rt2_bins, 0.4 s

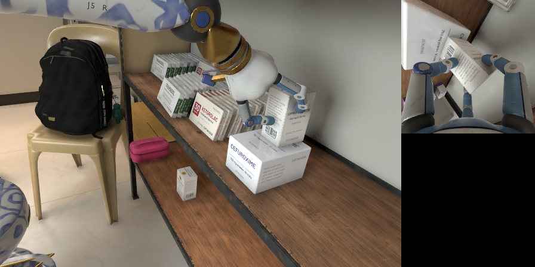R 711 -223 538, 77 -3 -64, 64 -2 77, 53, tips 0 -29 144, 33 18 146, -33 17 146. Camera 342 -559 732, 44 75 -48, 88 -48 6

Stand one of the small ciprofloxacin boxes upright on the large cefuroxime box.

0 128 128 128 128 128 128 187 128 128 129 134 131 130 122 130 130
